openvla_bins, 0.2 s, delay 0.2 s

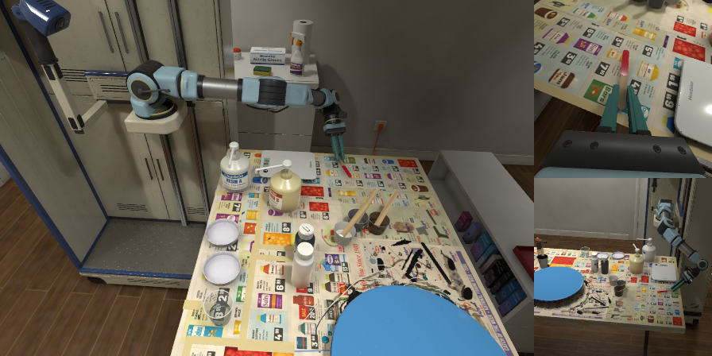R 297 -85 1236, 16 98 -9, -97 14 -19, 13. Camera 764, 1 -75 -66

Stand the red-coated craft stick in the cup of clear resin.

128 122 123 128 128 128 0
